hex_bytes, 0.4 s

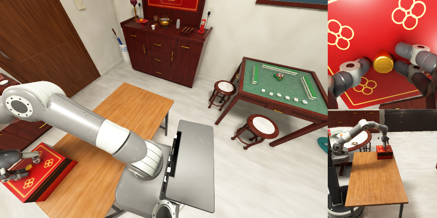R -738 665 109, -4 100 1, -71 -2 -71, 37, tips 0 -32 175, 30 27 177, 0 28 178, -30 110 169. Base. Head -76 53. Camera 811, 0 80 60, 100 0 0

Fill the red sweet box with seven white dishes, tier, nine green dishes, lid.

7F580E6CF800800800B238008078058007DE8068007F27FF80085C7B0800800800800800
